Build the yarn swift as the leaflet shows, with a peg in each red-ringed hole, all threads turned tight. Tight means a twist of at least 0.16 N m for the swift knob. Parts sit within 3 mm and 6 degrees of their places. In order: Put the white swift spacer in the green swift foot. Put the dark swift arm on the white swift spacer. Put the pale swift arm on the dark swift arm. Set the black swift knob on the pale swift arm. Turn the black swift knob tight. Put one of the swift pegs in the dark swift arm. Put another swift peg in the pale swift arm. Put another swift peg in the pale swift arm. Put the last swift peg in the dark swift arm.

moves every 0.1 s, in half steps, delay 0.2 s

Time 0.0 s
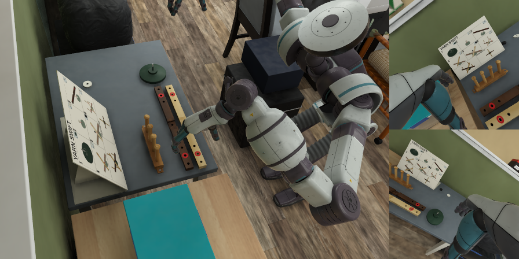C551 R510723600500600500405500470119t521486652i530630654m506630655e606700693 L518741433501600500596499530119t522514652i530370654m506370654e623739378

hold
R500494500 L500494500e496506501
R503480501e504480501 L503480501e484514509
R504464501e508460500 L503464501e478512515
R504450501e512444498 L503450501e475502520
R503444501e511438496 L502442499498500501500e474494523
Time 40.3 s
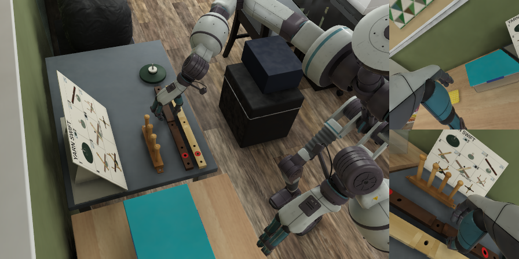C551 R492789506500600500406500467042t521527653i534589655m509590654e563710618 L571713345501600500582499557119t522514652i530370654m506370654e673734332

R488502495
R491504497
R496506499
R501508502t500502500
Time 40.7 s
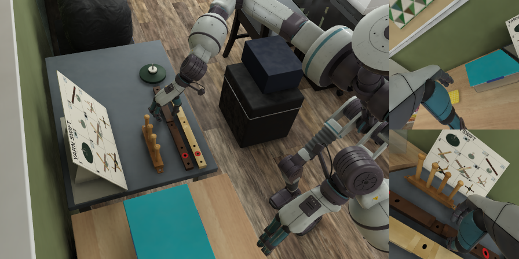C551 R490790505500600500406500467044t521526653i534589655m509590654e561709616 L572713345501600500582499557119t522514652i530370654m506370654e673734332

R503508501
R504508501
R504508501
hold
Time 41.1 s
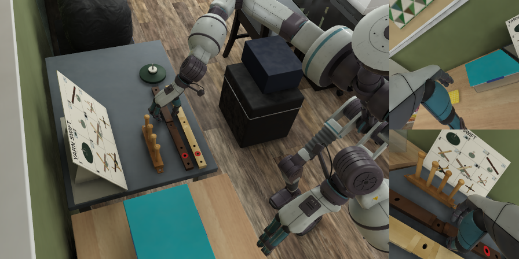C551 R490791505500600500406500467043t521526653i534589655m509590654e561709616 L571713345501600500582499557119t522514652i530370654m506370654e673734332

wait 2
Rt500502500i500498500m500499500
Rt500505500i500495500m500495500
Rt500509500i500492500m500492500
Rt500499500i500490500m500490500
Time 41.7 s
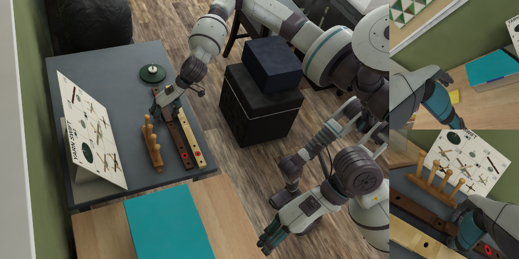C551 R490792505500600500406500467041t521528653i534589655m509589654e561709616 L571713345501600500582499557119t522514652i530370654m506370654e673734332

Rt500502499i500500499m500501500
Rt501514496i499497498m500497498
Rt503529491i498492496m499492495
Rt503531490i498486496m499486494
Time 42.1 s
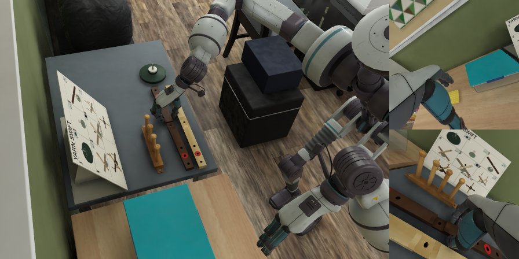C551 R490792505500600500406500467031t521530653i534580654m509582654e561709616 L571713345501600500582499557119t522514652i530370654m506370654e673734332

R500498500t503528491i498485496
R500490500t503529490i498483495m499484494
R500482500
R500470500
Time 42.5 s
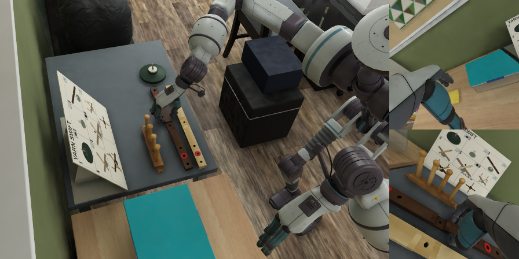C551 R490792505500600500406500467026t521536652i533582654m509583653e561709616 L571713345501600500582499557119t522514652i530370654m506370654e673734332

R501462502t503530490
R498450507
R495442518
R487438540
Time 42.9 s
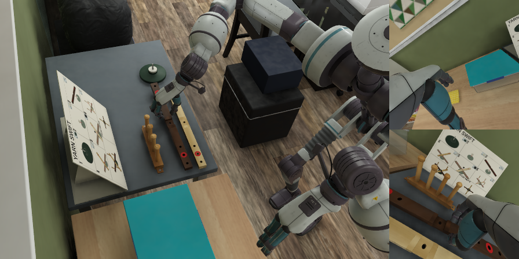C551 R490787505500600500406500467026t521535652i533581654m508582653e562709617 L571713345501600501582499557119t522514652i530370654m506370654e673734332

R480440565
R475448587
R472456599500502500500
R467464604
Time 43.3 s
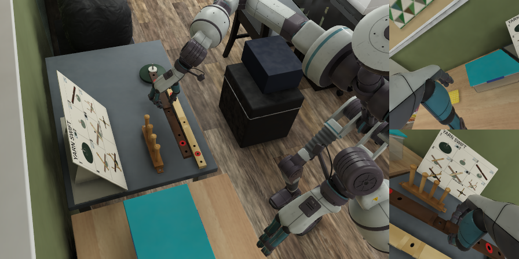C551 R488775513500600500406500467026t521535652i533581654m508582653e568714624 L571713345501600501582499557119t522514652i530370654m506370654e673734332

R468472606500500500500
R467482609
R467490611
R468496613e536546516
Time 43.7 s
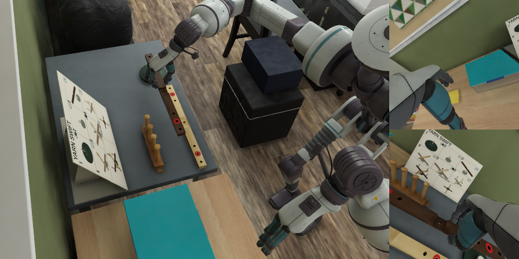C551 R482767534500600500406500467026t521535652i533581654m508582653e579730631 L571713345501600501582499557119t522514652i530370654m506370654e673734332

R468496613
R467498611
R466496607
R471500597m500486495
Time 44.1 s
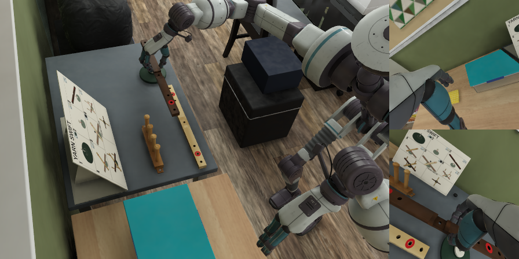C551 R475766557500600499406500467026t521535652i533581654m508582653e587741635 L571713345501600501582499557119t522514652i530370654m506370654e673735332

R475504583
R482512562
R486518544
R493520523
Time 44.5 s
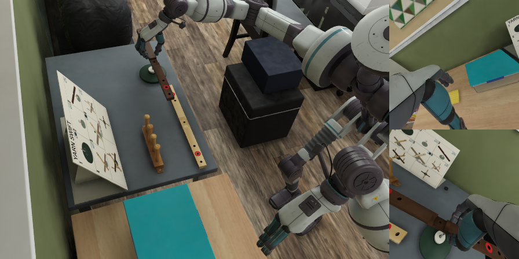C551 R469766578500600499406500467026t521535652i533581654m509582653e591746636 L571713345501600500582499557119t522514652i530370654m506370654e673735332

R497518509
R501514502
hold
R500502500
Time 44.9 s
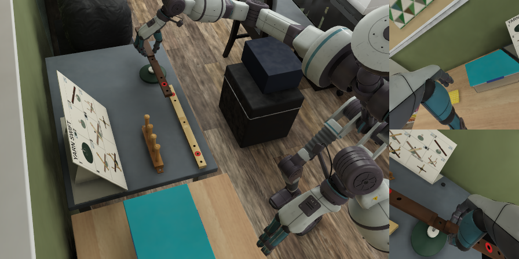C551 R467770584500600500406500467026t521535652i533581654m509582653e592748636 L571713345501600500582499557119t522514652i530370654m506370654e673735332

R500500500
hold
hold
R500500500
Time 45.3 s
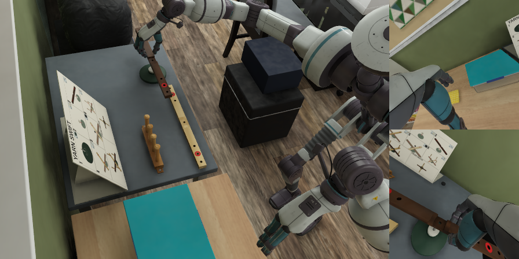C551 R467772584500600500406500467026t521535652i533581654m509582653e592748636 L571713345501600500582499557119t522514652i530370654m506370654e673735332

R500504500497504497500
R501508502494506495500
R501510502e503498501
R502510499497502499500e505498503
R502510499
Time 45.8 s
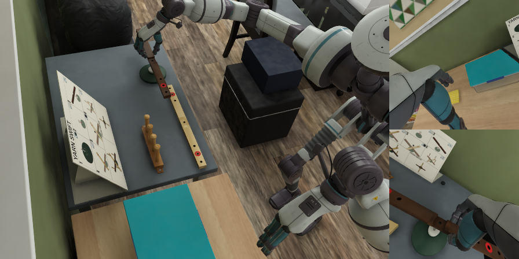C551 R467773584501600498405501469026t521535652i533581654m509582653e592748636 L571713345501600500582499557119t522514652i530370654m506370654e673735332

R502510499
R500512500
R500510500
R500510500
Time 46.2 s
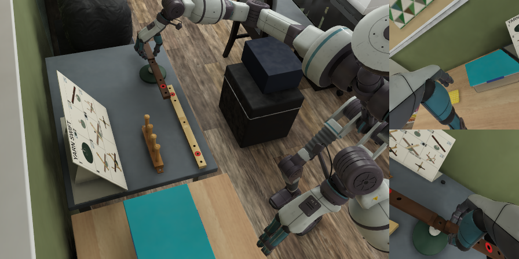C551 R468775584502600497405501470026t521535652i533581654m509582653e593749636 L571713345501600500582499557119t522514652i530370654m506370654e673735332

R500510500
R500510500
R500510500
R500510500
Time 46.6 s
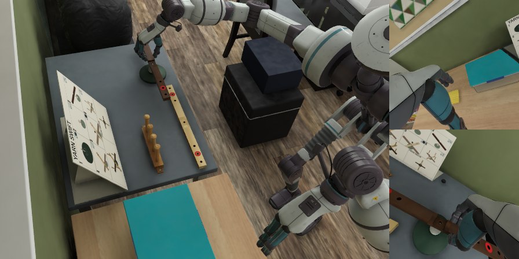C551 R468777584502600497405501470026t521535652i533581654m509582653e593749636 L571713345501600500582499557119t522514652i530370654m506370654e673735332

R500510500
R500510500
R502510499
R502512499
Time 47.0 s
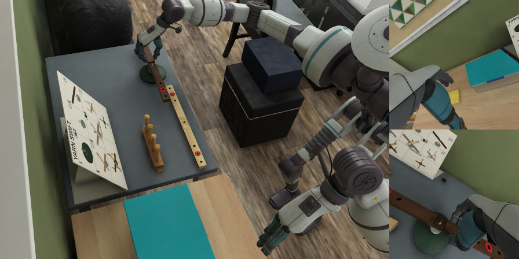C551 R468780584502600497405501470026t521535652i533581654m509582653e594750636 L571713345501600500582499557119t522514652i530370654m506370654e673735332

R500510500
R500510500
R499510498
hold
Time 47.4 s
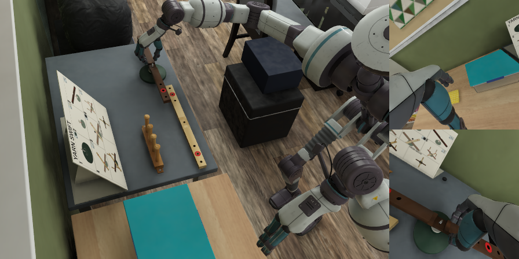C551 R468782584502600497405501470026t521535652i533581654m509582653e594750636 L571713345501600500582499557119t522514652i530370654m506370654e673735332

hold
Rt502529490i499485496m499486495
Rt501514496i500493498m499493498
Rt501500500i499500500m500499500
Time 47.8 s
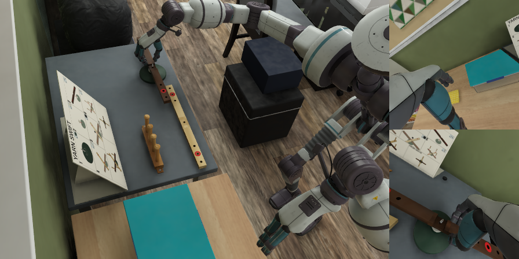C551 R468783584502600497405501470026t521535652i533581654m509582654e594751636 L571713345501600500582499557119t522514652i530370654m506370654e673735332

R502502499t500499500i499501500m501500500
Rm500501500
Rt500501500i500501500m500501500
Rt500499500i500501500m500502500
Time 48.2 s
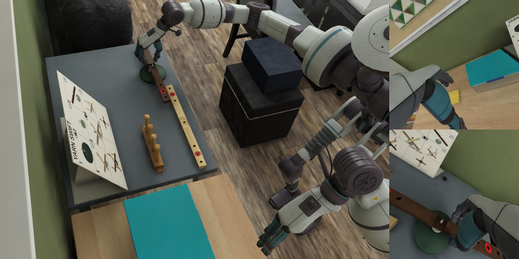C551 R468783584502600497405501470029t520533653i533582654m509583654e594751636 L571713345501600500582499557119t522514652i530370654m506370654e673735332

Rt500495500i500506500m500506500
Rt501489500i501511500m500509500
Rt501490500m500508500
hold
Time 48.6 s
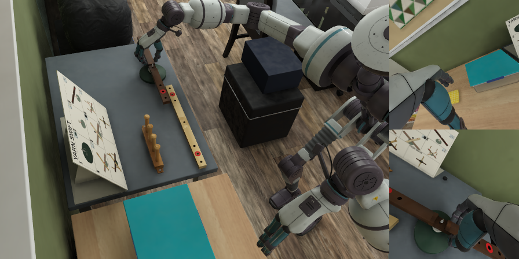C551 R468783584502600497405501470034t520531653i533585654m509586654e594751636 L571713345501600500582499557119t522514652i530370654m506370654e673735332

hold
hold
R500496500
R500492500
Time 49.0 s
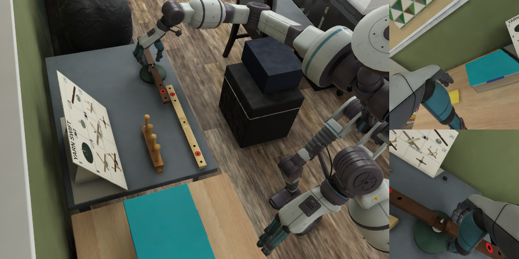C551 R468783584502600497405501470052t521522653i534594654m509594654e594751636 L571713345501600500582499557119t522514652i530370654m506370654e673735332

R500484500i500500501
R500478500
R498468501
R500460500
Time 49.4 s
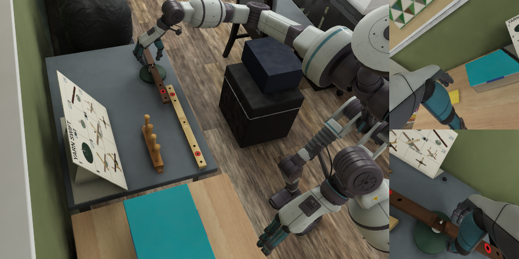C551 R468781584502600497405501470053t521521653i534595655m509594654e594751636 L571713345501600500582499557119t522514652i530370654m506370654e673735332

R505446488
R513434473
R525444446e489482499
R540472419e496488501
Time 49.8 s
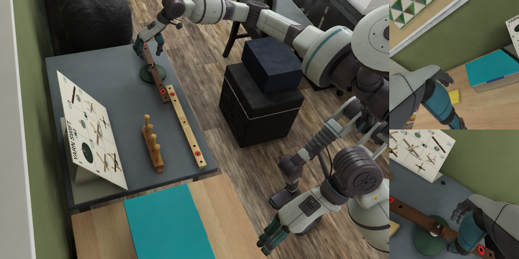C551 R468772583502600497405501470053t521521653i534594655m509594654e593749636 L571713345501600500582499557119t522514652i530370654m506370654e673735332

R551498401502498499500e499490503
R554508396
R552512396500498500500
R552510396500498500500
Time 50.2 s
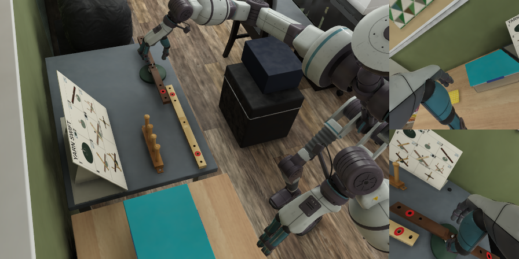C551 R477767566501600498405501470053t521521653i534594655m509594654e591746636 L571713345501600500582499557119t522514652i530370654m506370654e673735332

R552512398500498500500
R554510397500498500500
R552512396
R552512396500498500500e462446486
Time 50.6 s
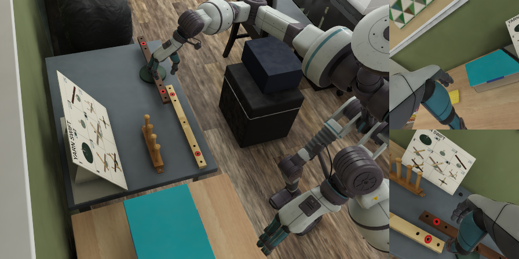C551 R487769545501600499405500469053t521521653i534594655m509594654e589743635 L571713345501600500582499557119t522514652i530370654m506370654e673735332

R552516398e460436485
R553518400500498500500
R548526410
R538536426
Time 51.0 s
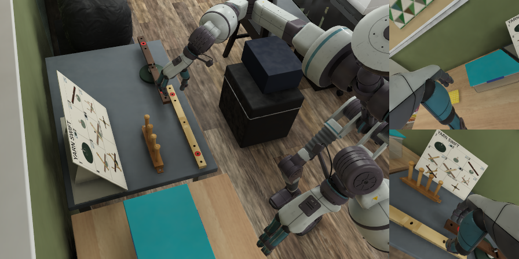C551 R498772523500600500405500468053t521521653i534594655m509594654e581733632 L571713345501600500582499557119t522514652i530370654m506370654e673735332

R526544450
R513544475
R505534490
R501524497
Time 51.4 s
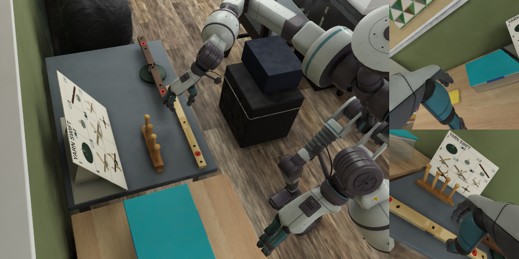C551 R505779509500600500405500468053t521521653i534594655m509594654e572720627 L571713345501600500582499557119t522514652i530370654m506370654e673735332

R502514499
hold
R500502500
hold
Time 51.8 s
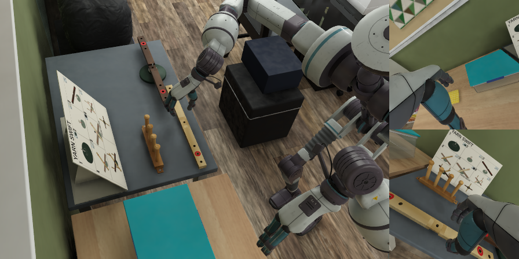C551 R506784509500600500405500468053t521521653i534594655m509594654e571719626 L571713345501600500582499557119t522514652i530370654m506370654e673735332

hold
R500502500
R500510500
R500520500501498502500
R500532500
R500538500
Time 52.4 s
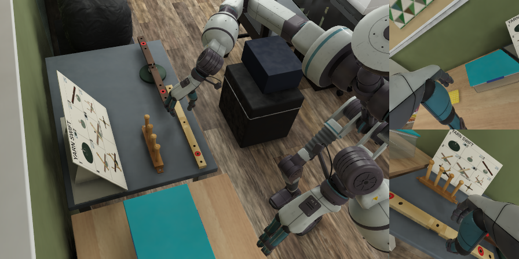C551 R506785509500600500405500468053t521521653i534594655m509594654e571719626 L571713345501600500582499557119t522514652i530370654m506370654e673735332

R500530500
R500518500
hold
hold
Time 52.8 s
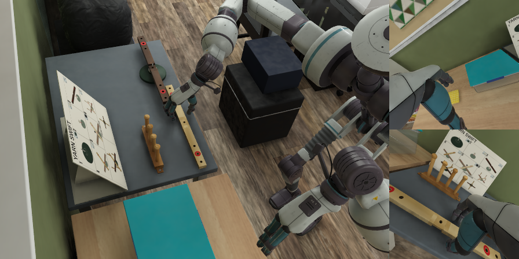C551 R505792509500600500406500467053t521521653i534594655m509594654e570719625 L571713345501600500582499557119t522514652i530370654m506370654e673735332

hold
Rt500503501i500495500m500497501
Rt500507501i500492500m500494501
Rt500510500i500490499m500491500
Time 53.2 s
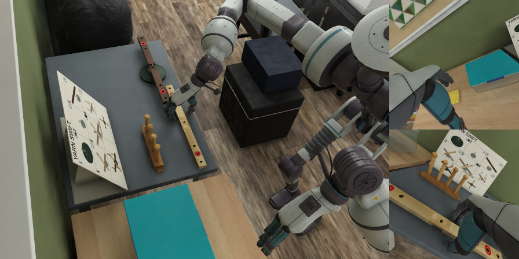C551 R505792509500600500406500467053t521521653i534594655m509594654e570719625 L571713345501600500582499557119t522514652i530370654m506370654e673735332

Rt500511500i500490500m500490500
Rt500511500i500493500m500489500
Rt500509500i500495500m500495500
Rt500505499m500497499
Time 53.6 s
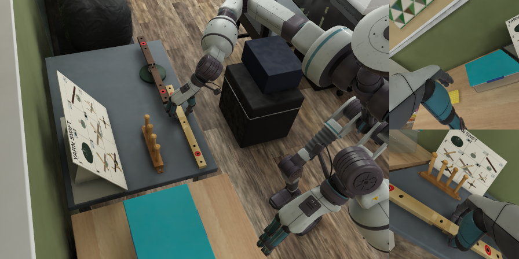C551 R505792509500600500406500467030t521532654i534583655m509583655e570719625 L571713345501600500582499557119t522514652i530370654m506370654e673735332

Rt502518494i499490497m499491496
Rt503529489i498484495m499485493
Rt503533488i497482494m499484493
R500496500t504534488i497481494m499482493
R500488500
